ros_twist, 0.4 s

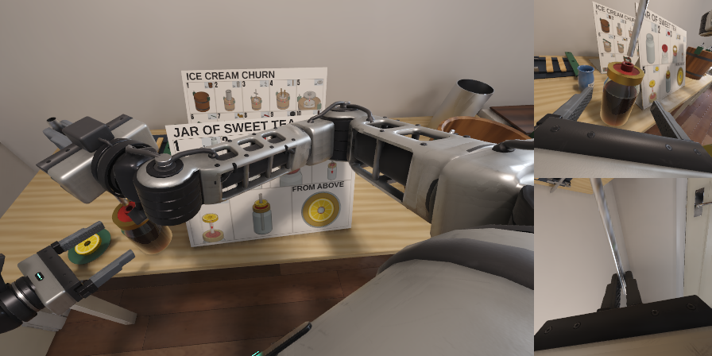R 466 93 344, 85 53 0, -53 85 0, 10. L 433 149 110, 43 -88 -20, -90 -44 0, 102. Base. Head -29 49. Camera 108 -38 537, 57 -32 -76, -48 -88 0

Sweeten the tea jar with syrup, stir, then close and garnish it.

right_twist: {linear: {x: 0.000, y: 0.001, z: -0.016}, angular: {x: 0.01, y: -0.03, z: -0.02}}
right_gripper: {position: 0.000}
left_twist: {linear: {x: 0.000, y: 0.000, z: 0.000}, angular: {x: 0.00, y: 0.00, z: 0.00}}
left_gripper: {position: 0.102}
cmd_vel: {linear: {x: 0.000, y: 0.000}, angular: {z: 0.000}}
head: {pan: 0.00, tilt: 0.00}
